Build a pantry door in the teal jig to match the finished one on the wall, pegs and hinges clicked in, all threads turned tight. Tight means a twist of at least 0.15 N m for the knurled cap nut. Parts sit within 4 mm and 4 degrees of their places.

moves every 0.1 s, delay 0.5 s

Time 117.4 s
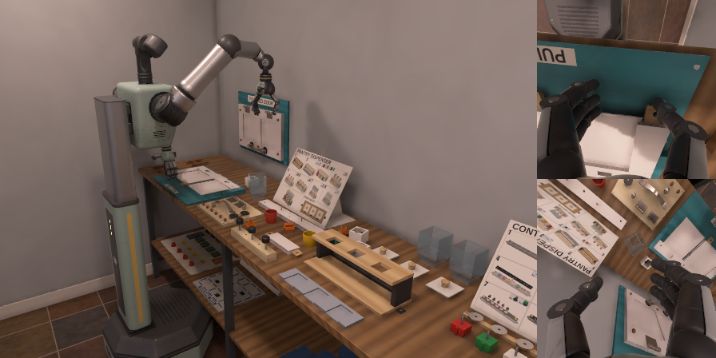C519 R499583758500600500404500527069t500456645i523543646m500542647r477543647e461507692 L355689834505600493445509583076t500548645i523454647m500454646r477454647e291573848

R518533459500492500500 L504460499500501501500
R518532460500492500500e514520471 L515462501500503501500
R518532460500492499500e514523470 L528463502501506501500
R518533459500493499500e513526469 L536463501501508501500
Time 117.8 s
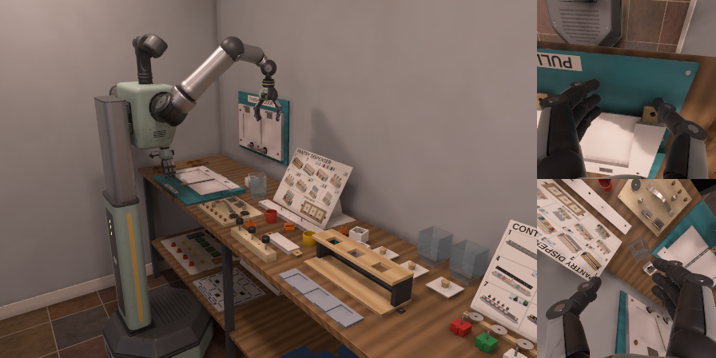C519 R504593747500600500402500519075t500453645i523545646m500546647r477546647e467511679 L353682832506600493445509583076t500548645i523454647m500454646r477454647e284571844

R517532458500493500500e510526470 L539463500501508501500
R514529459500493500500e508527471 L537466500501507501500e544490522
R512527461500493500500e506524474 L535468500501507501500e543481518
R511525461500493499500e503521475 L535467501501508500500e543472515
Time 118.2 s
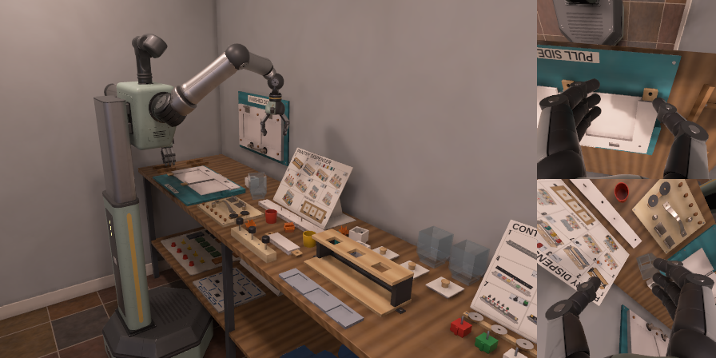C519 R511605732499600500400499509076t500452645i523546646m500546647r477546647e472517669 L356667832505600493447509584076t500548645i523454647m500454646r477454647e283570843

R510526457500493499500e502525472 L537466500500508500500e543466510
R509527455500492500500e499527470 L539465500500508501500e545460506
R509528453500492500500e497529470 L540463501501508501500e545454500
R508527452500492499500e495527470 L540463501501508500500e541450493
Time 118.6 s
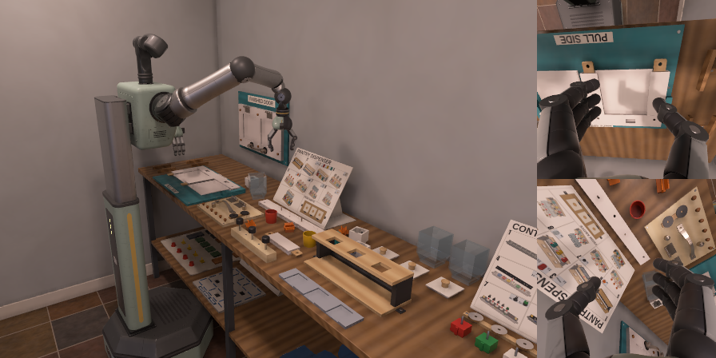C519 R519619714499600500400499498076t500452645i523546646m500546647r477546647e476528655 L372651832503600494457507590076t500548645i523454647m500454646r477454647e299568852

R506525451500492499500e492528470 L539463500501508500500e539449488
R503523451500492499500e490526472 L538463501501508500500e538456485
R501522451500493500500e488526473 L538464502501509500500e536466485
R500522450500493500500e486525475 L539464502501509500500e536466481
